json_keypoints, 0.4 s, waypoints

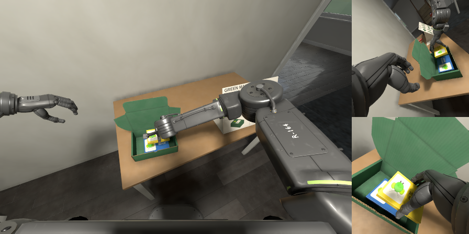R 465 93 146, -4 13 -99, 96 26 -1, 76, tips 13 -9 104, 17 79 106, 4 80 105, -10 79 102, -23 76 91. L 416 394 343, 17 -20 -97, -62 74 -26, 36, tips 13 -15 104, 18 -63 105, 4 -63 105, -11 -64 102, -23 -66 92. Base. Head 0 49. Camera 131 2 663, 66 0 -75, 0 -100 0
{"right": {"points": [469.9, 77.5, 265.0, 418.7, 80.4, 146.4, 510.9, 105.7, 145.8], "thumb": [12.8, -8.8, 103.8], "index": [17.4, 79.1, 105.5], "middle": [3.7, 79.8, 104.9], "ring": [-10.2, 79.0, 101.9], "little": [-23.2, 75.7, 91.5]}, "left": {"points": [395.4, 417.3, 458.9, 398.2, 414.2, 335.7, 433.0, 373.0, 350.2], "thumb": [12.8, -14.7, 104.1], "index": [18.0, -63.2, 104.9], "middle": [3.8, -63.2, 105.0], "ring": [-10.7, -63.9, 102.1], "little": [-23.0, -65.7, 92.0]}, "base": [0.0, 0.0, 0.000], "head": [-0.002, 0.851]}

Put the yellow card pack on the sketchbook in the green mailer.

{"right": {"points": [488.4, 101.8, 208.9, 445.4, 107.5, 89.9, 523.2, 128.8, 90.2], "thumb": [12.4, 4.3, 106.8], "index": [17.3, 70.3, 106.2], "middle": [3.7, 77.7, 104.7], "ring": [-9.7, 76.6, 102.2], "little": [-24.2, 75.7, 91.5]}, "left": {"points": [395.5, 417.4, 458.9, 398.3, 414.0, 335.7, 432.9, 372.9, 350.2], "thumb": [12.8, -14.4, 104.0], "index": [17.3, -62.7, 105.0], "ring": [-10.6, -63.2, 102.0], "little": [-22.9, -65.7, 92.0]}, "base": [0.0, 0.1, 0.000]}
